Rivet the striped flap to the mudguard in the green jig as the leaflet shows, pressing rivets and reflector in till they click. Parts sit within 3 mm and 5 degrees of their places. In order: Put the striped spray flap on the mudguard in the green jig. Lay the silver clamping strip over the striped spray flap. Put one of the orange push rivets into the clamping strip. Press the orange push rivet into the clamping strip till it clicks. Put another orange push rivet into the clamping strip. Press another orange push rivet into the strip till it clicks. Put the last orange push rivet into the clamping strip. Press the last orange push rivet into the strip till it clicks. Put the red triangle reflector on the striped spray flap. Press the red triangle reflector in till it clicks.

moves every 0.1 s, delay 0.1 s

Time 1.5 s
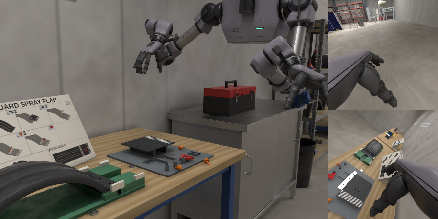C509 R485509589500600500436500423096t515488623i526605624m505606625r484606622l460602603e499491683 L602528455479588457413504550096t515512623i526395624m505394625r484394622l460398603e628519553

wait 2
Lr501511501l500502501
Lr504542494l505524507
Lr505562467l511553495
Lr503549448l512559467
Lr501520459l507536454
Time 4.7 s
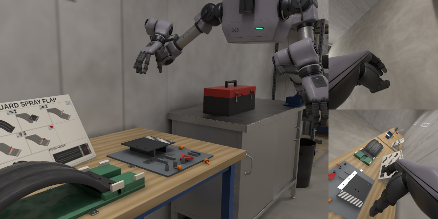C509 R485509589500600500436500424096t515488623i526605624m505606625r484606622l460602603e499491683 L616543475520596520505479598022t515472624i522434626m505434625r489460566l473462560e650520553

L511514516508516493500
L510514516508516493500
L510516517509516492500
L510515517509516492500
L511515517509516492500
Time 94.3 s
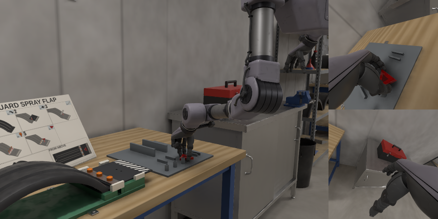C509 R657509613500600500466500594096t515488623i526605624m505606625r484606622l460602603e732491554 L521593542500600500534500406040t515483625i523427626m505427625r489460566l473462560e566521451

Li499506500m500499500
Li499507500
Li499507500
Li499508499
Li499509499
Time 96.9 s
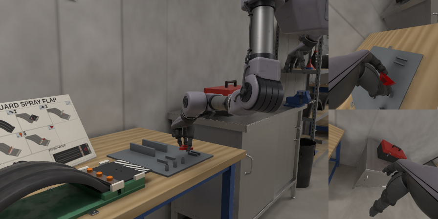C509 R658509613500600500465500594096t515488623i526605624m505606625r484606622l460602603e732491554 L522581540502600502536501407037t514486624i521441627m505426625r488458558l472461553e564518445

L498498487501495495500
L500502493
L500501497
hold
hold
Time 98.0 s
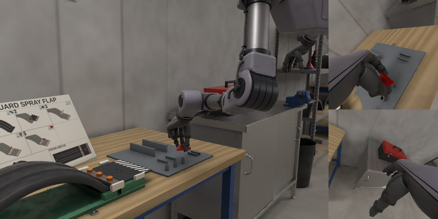C509 R651509609500600500465500594096t515488623i526605624m505606625r484606622l460602603e723490548 L515581532506600503540500408037t514486624i521441627m505426625r488458558l472461553e553516435

B485557500
L500500500 B483563500
B483565500
B482567499
B483564499
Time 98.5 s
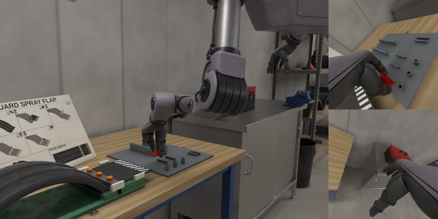C509 R624509590500600500466500594096t515488623i526605624m505606625r484606622l460602603e696491529 L488581513506600503540500408037t514486624i521441627m505426625r488458558l472461553e526516416

B484560500
B486553500
B489544500
B491535500
Lt503490499 B494522500
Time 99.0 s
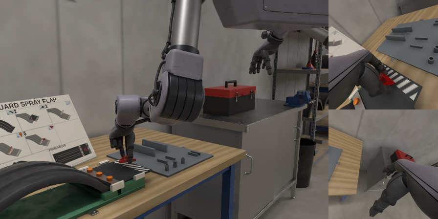C509 R601509574500600500466500594096t515488623i526605624m505606625r484606622l460602603e674491513 L464581496506600503540500408037t514486624i521441627m505426625r488458558l472461553e504516401

B497510500
hold
hold
hold
hold
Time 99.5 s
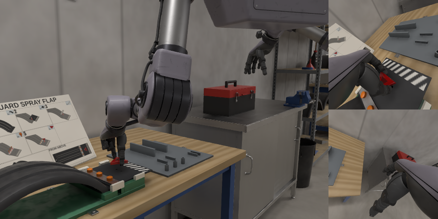C509 R598509572500600500466500594096t515488623i526605624m505606625r484606622l460602603e672491512 L462581495506600503540500408037t514486624i521441627m505426625r488458558l472461553e502516399

hold
hold
L500502500
L500505500
L501506500
L501506500501499500500
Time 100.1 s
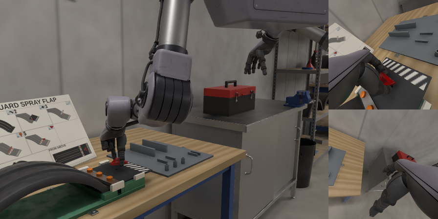C509 R598509572500600500466500594096t515488623i526605624m505606625r484606622l460602603e672491512 L461582494506600503540500408037t514486624i521441627m505426625r488458558l472461553e502516400

L500506500
L500506499
L500505500
L501505500
L500505500
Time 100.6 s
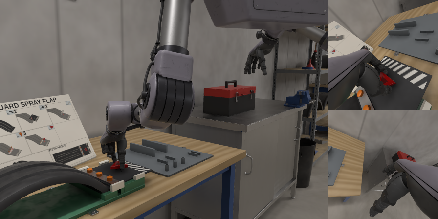C509 R598509572500600500466500594096t515488623i526605624m505606625r484606622l460602603e672491512 L462585494506600504540501409037t514486624i521441627m505426625r488458558l472461553e503517400

L500504500
hold
L500501500
hold
hold
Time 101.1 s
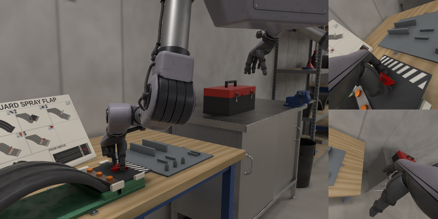C509 R598509572500600500466500594096t515488623i526605624m505606625r484606622l460602603e672491512 L462586494506600504540501409037t514486624i521441627m505426625r488458558l472461553e504517401

Lt501492499i500505498m500503499
Lt500497500i500502500m500501500
Lt500501500i500499500m500499500
hold
Lt501501500i500499500m500499500
Li500499500m500499500
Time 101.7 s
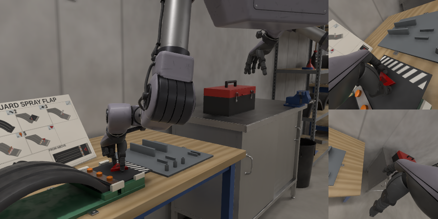C509 R598509572500600500466500594096t515488623i526605624m505606625r484606622l460602603e672491512 L462586494506600504540501409040t514487624i522440627m505425626r488458558l472461553e504517401

Lt500503500i500497500m500497500
Lt500505500i501492499m500493500r500501502l500501502
Lt500507500i501487498m500489500r500501505l500501504
Lt501505500i501486499m500492500r500501505l500501505
Lt501501500i501489500m500498500r500501505l500501504
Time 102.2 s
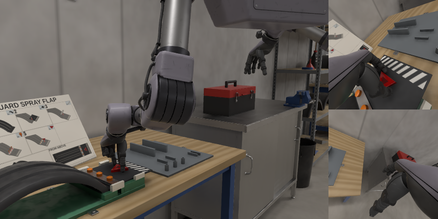C509 R598509572500600500466500594096t515488623i526605624m505606625r484606622l460602603e672491512 L462586494506600503540501409056t514493624i523429625m505415626r489459562l473462556e504517401

Lt500498500i501491500m500502500
Lt500497500m500503500
L500498500t500497500m500503500r500500501l500500501
L500495500t500497500
L501492497t500497500
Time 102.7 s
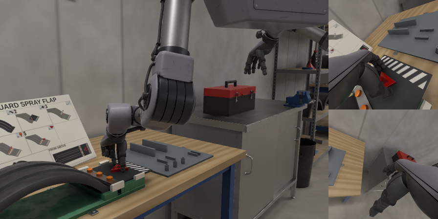C509 R598509572500600500466500594096t515488623i526605624m505606625r484606622l460602603e672491512 L462586494506600504540501409059t515491624i524418625m505417626r489460566l473462559e503517400

L502490492
L504492484
L506496479
L506501479
L505504481
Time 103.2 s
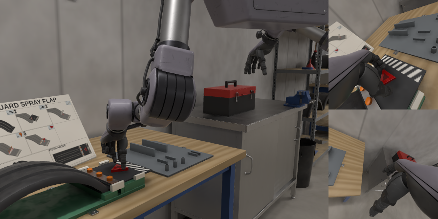C509 R598509572500600500466500594096t515488623i526605624m505606625r484606622l460602603e672491512 L464582488506600503540501409056t515489624i524418625m505418626r489460566l473462559e504513392

L503507489
L501509496
L500508500
L501507499
L503507498
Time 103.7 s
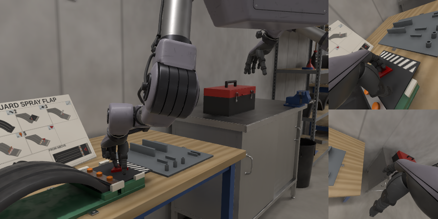C509 R598509572500600500466500594096t515488623i526605624m505606625r484606622l460602603e672491512 L464584484505600505540502409055t515489624i524418625m505420624r489460566l473462559e505511390

L504508499
L502508499m500497502
L499508499
L500507497m500496502
L501507494m500494503
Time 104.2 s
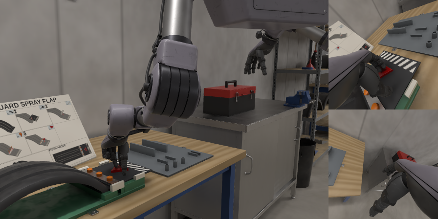C509 R598509572500600500466500594096t515488623i526605624m505606625r484606622l460602603e672491512 L464585485505600506540503409053t515489624i524419625m505422624r489460566l473462559e505512390

L502507495m500493503
L501506497
L501499499m500494503
L501490499
L500482499m500495503
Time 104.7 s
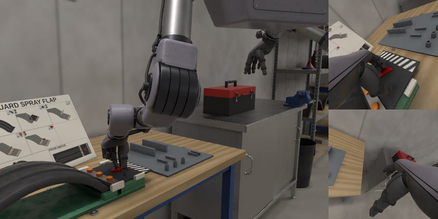C509 R598509572500600500466500594096t515488623i526605624m505606625r484606622l460602603e672491512 L465584484505600504540502409057t515489624i524418625m505416626r489460566l473462559e504511389

L500478500m500501500
L500485500m500504498
Lm500504498
hold
L500500500
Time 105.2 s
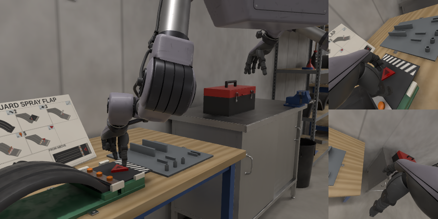C509 R598509572500600500466500594096t515488623i526605624m505606625r484606622l460602603e672491512 L465577484506600504540501409056t515489624i524418625m505418625r489460566l473462559e502509387

L501499500t500502500i500499500m500499500
L504491500502501500500t500505500i500495500m500495500
L509481501504502500500t500508500i501492500m500492500
L518468501507502499500t500510500i501490500m500490500
L526458502509501498500t500511500i501490500m500489500
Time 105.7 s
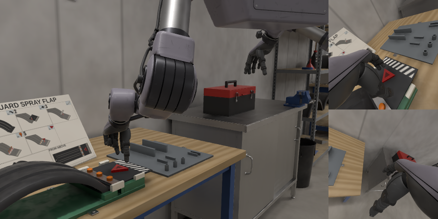C509 R598509572500600500466500594096t515488623i526605624m505606625r484606622l460602603e672491512 L468570484506599509539506408072t515497625i524409625m505410626r489460566l473462559e504507384

L531454501510499495500
L531455500511497494500
L524465499509496494500
L515479499506497496500
L506490500
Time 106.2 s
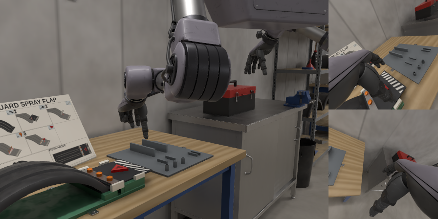C509 R598509572500600500466500594096t515488623i526605624m505606625r484606622l460602603e672491512 L482550485513596524543517411087t515504624i525403625m505402625r489460566l473462559e517501377

L502497500
hold
hold
hold
hold
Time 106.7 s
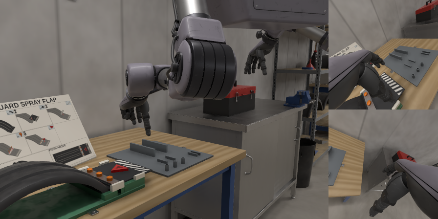C509 R598509572500600500466500594096t515488623i526605624m505606625r484606622l460602603e672491512 L482550485513596525544517412087t515504624i525403625m505402625r489460566l473462559e518501377

hold
hold
hold
hold
hold
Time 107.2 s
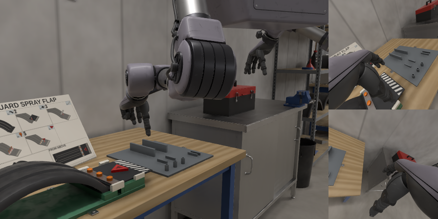C509 R598509572500600500466500594096t515488623i526605624m505606625r484606622l460602603e672491512 L482550485513596525544517412087t515504624i525403625m505402625r489460566l473462559e518501377

done
